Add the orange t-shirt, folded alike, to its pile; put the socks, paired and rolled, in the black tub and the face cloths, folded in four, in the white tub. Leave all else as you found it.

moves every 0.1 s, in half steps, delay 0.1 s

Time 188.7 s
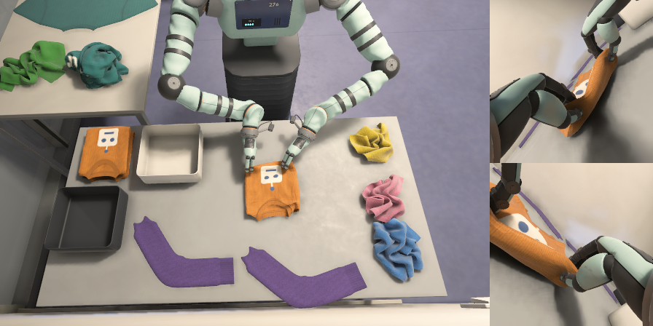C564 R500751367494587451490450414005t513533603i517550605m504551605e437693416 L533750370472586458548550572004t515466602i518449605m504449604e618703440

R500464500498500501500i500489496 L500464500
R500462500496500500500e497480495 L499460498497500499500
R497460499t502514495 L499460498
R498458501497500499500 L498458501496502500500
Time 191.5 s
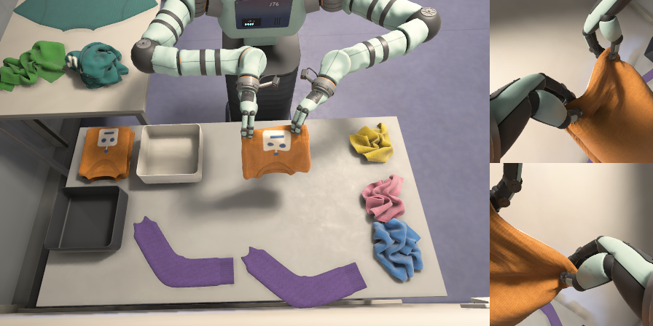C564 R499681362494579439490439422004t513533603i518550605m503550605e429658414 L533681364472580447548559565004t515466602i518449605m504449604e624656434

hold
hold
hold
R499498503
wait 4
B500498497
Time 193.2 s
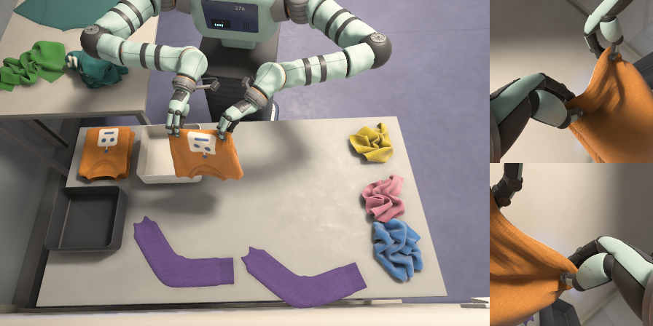C564 R443681365481579442473439426004t513533603i518550605m503551605e385658432 L476681360462580454561559553004t515466602i518449605m504449604e580656410

B505441428
R501496506i499488495 B505445433
B505451440
B505459450
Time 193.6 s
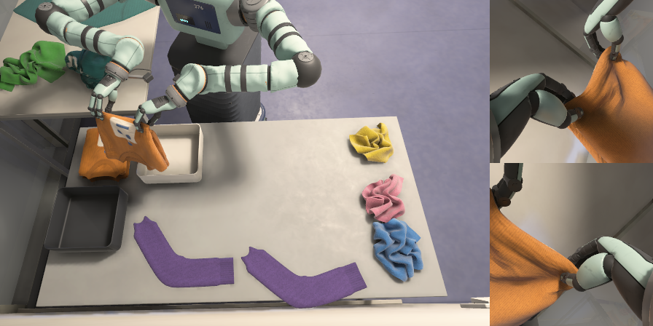C564 R383681385468579447457438434004t512533603i518550605m503551605e340658465 L414680372452580464572559537004t516465602i518449605m504449604e522656394

B504469462
B503480476
B501491490
hold
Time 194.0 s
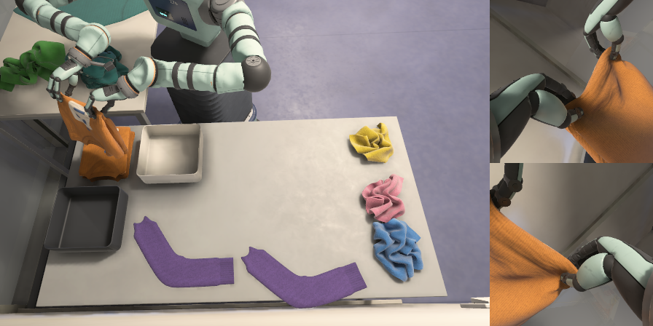C564 R359681397463579451450439439004t512533603i518550605m503551605e328658478 L388680381449580469575559529003t516465602i518449605m504450604e504656392

hold
hold
hold
hold
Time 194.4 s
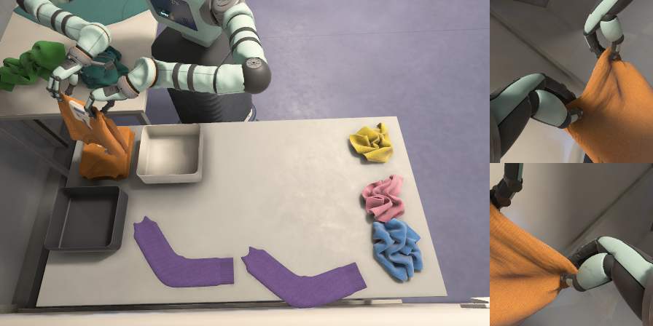C564 R360681396463579451450438439004t512533603i518550605m503551605e328658478 L390680381448580470575559530003t516465602i518449605m504450604e504656392

hold
hold
hold
hold
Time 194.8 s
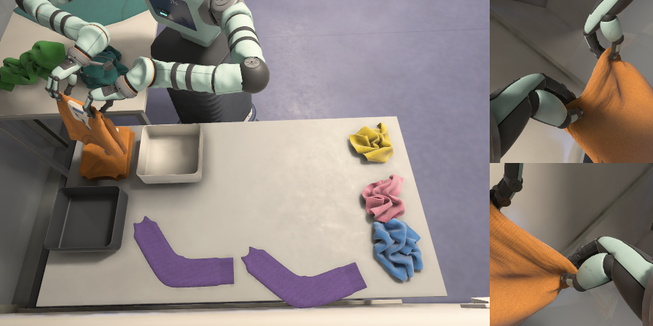C564 R360681397463579451450438439004t512533603i518550605m503551605e328658478 L389680381449580470575559529003t516465602i518449605m504450604e504656392

hold
hold
hold
hold
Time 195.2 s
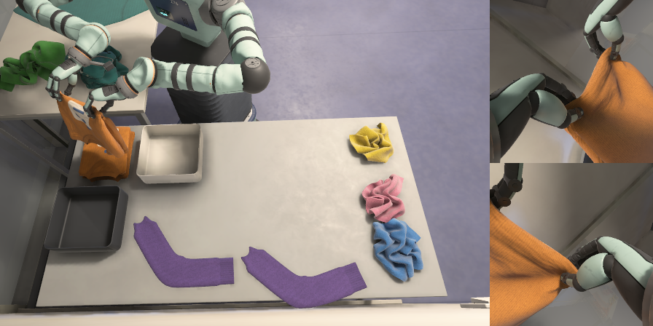C564 R360681397463579451450438439004t512533603i518550605m503551605e328658478 L390680381449580470575559529003t516465602i518449605m504450604e504656392

hold
hold
R497496499 L498496501
R486498480500492500500 L490498494500492500500
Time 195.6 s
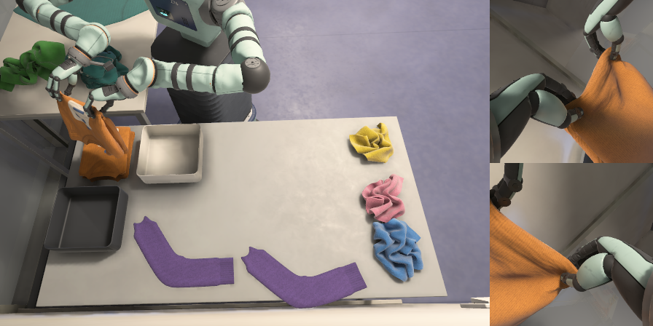C564 R360681396463579451450439439004t512533603i518550605m503551605e328658478 L390680381449580470575559529003t516465602i518449605m504450604e503656392

R474498459500484500500 L480498489500484500500
R469500453500482500500 L475498484500482500500
R467500454498482501500 L475500484498482501500
R470500455498480501500e493494511 L478502485498482501500
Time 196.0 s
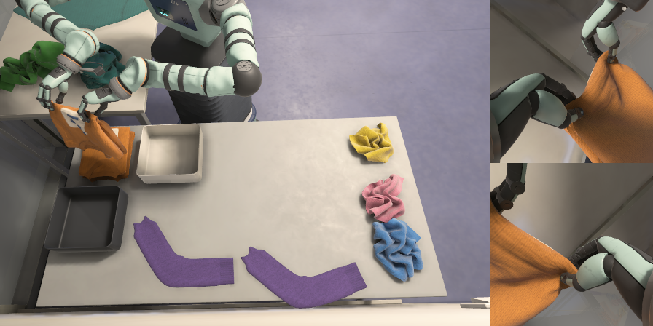C564 R354681386469579447458439433004t512533603i518550605m503551605e326658480 L385681377453580463571559539004t516465602i518449605m504450604e496658391

R473500458500480500500 L480502486500482500500i499511496
R475502461499482498500 L481502488499482498500
R475504464497482499500 L481504490497482499500
R477504467498480501500 L483506491498482501500
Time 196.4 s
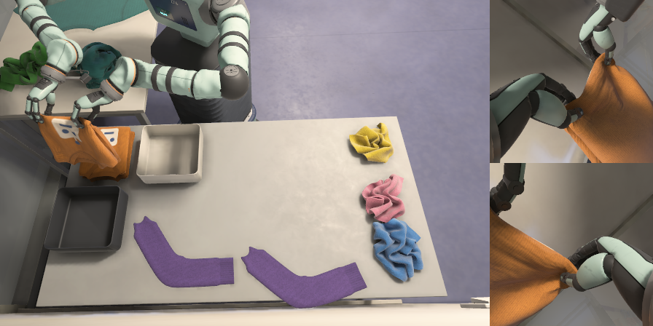C564 R348683377477579443467439428004t512533603i518550605m503551605e325658482 L380682373459580457565559548004t515465602i517449605m504450604e487661390

R480506470500480500500 L485506490500482500500
R483506475500482500500 L487506494500482500500
R485508478497482499500 L488508495500480500500
R487508482497482499500 L491510496498482501500
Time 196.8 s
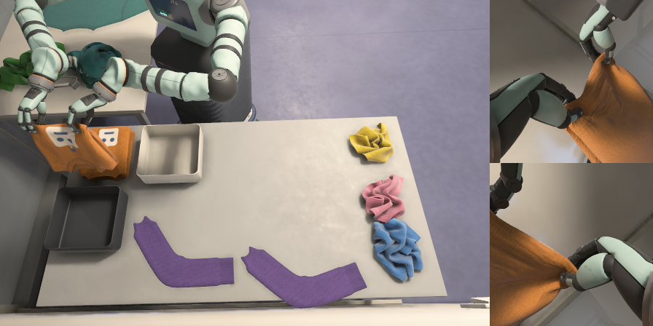C564 R344685371484579441477439424004t513533603i518550605m503551605e325658482 L378684371464580452558559556003t515465602i517449605m504450604e482663390

R490508487500482500500 L494510497498482501500e470508503
R493510492500482500500 L495510499500482500500
R496510498500482500500 L497510502500482500500
R498516501 L499514503
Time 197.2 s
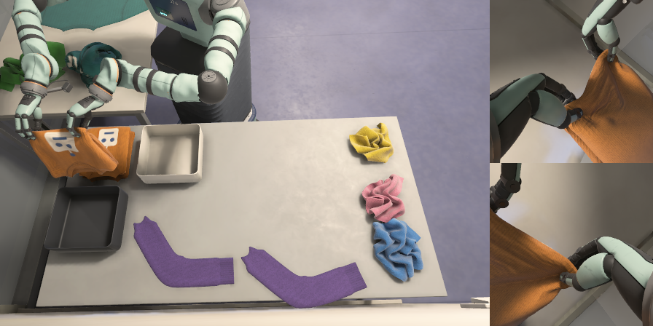C564 R342688368494579439489439422004t513533603i518550605m503550605e324659483 L376688370472580447549559564003t514465602i517449605m504450604e473666391

R501520502 L502520503
R504528502e501524495 L504530502
R504534502e503526494 L504536502
R502538503e502532496 L501538502
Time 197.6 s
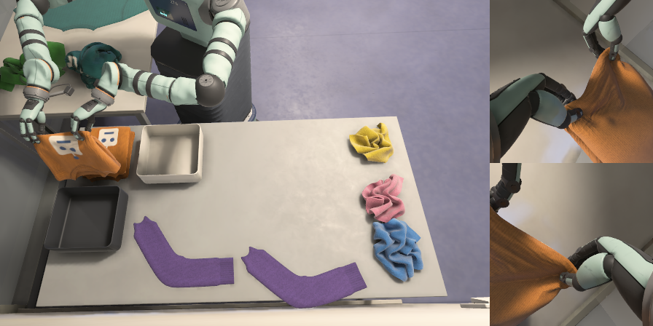C564 R342695368494579439489439422004t513533603i518550605m503550605e324664483 L376695370472580447548559564003t514465602i517449605m504450604e473670391

R500536504e502532496 L502536503
R500522504 L502522503
R501504502
L502498503
